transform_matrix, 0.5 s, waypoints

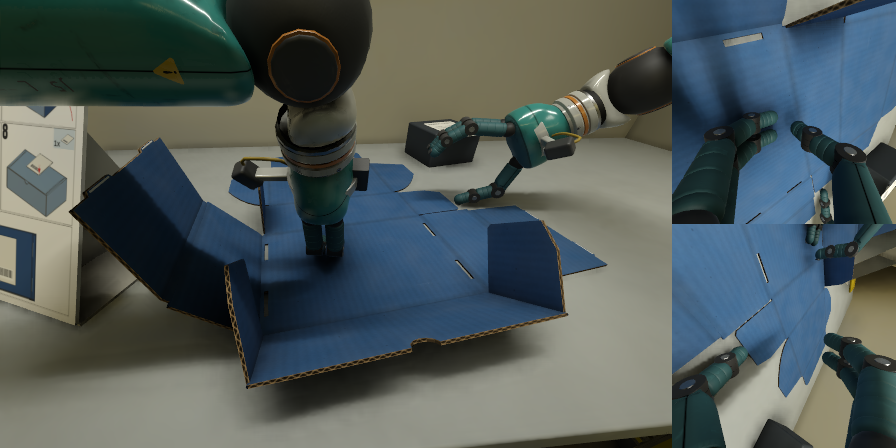R 554 -248 874, 25 78 -57, 18 55 82, 84, tips 0 -50 145, 12 51 147, -12 51 147. L 470 -41 844, 46 -11 -88, 86 -20 48, 14, tips 0 16 145, 12 -15 147, -12 -15 147. Base. Head -7 35. Camera 194 -11 1044, 82 -11 -57, -13 -99 0
right matrix: -0.953 0.178 0.246 0.554 0.303 0.545 0.782 -0.248 0.005 0.819 -0.573 0.874; gripper: 0.084; thumb: 0.000 -0.050 0.145; index: 0.012 0.051 0.147; middle: -0.012 0.051 0.147
left matrix: 0.226 0.856 0.465 0.470 0.974 -0.198 -0.108 -0.041 0.000 0.477 -0.879 0.844; gripper: 0.014; thumb: 0.000 0.016 0.145; index: 0.012 -0.015 0.147; middle: -0.012 -0.015 0.147
base: 0.000 0.000 0.000
head: -0.131 0.607

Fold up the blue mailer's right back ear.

right matrix: -0.953 0.178 0.243 0.554 0.302 0.545 0.782 -0.244 0.007 0.819 -0.573 0.873; gripper: 0.092; thumb: 0.000 -0.057 0.145; middle: -0.012 0.052 0.147
left matrix: 0.231 0.857 0.460 0.467 0.973 -0.205 -0.107 -0.040 0.003 0.473 -0.881 0.832; gripper: 0.033; thumb: 0.000 0.016 0.146; index: 0.012 -0.034 0.151; middle: -0.012 -0.033 0.151
base: 0.000 0.000 0.001
